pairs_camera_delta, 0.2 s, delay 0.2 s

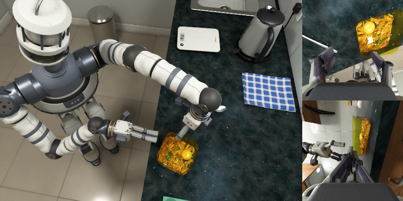R 9 140 855, 98 18 -10, -1 51 86, 0. L 134 101 833, -12 44 89, -64 65 -41, 100. Camera 1766, 0 -51 -86

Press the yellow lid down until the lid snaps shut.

R: position x=+0 y=+0 z=+0 | L: position x=+11 y=-7 z=+11 rotation rx=+0.4 ry=-12.4 rz=-10.2
